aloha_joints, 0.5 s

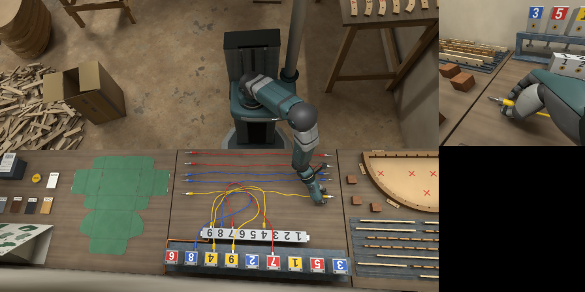R joints -36 56 120 -46 52, 472 341 14, 2 61 -80, 100 -6 -2, 11, tips 16 28 124, 16 65 125, 7 43 74. Torso joints 701. Base. Camera 755 30 1388, -37 -14 -92, -5 99 -14
[-0.623, 0.975, 2.103, -0.806, 0.915, 0.12, 0.016, 0.028, 0.124, 0.016, 0.065, 0.125, 0.007, 0.043, 0.074, 0.701, 0.000, 0.000, 0.000]

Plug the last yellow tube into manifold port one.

[-0.626, 1.010, 2.079, -0.805, 0.917, 0.00, 0.015, 0.035, 0.124, 0.016, 0.059, 0.125, 0.007, 0.043, 0.074, 0.700, 0.000, 0.000, 0.000]
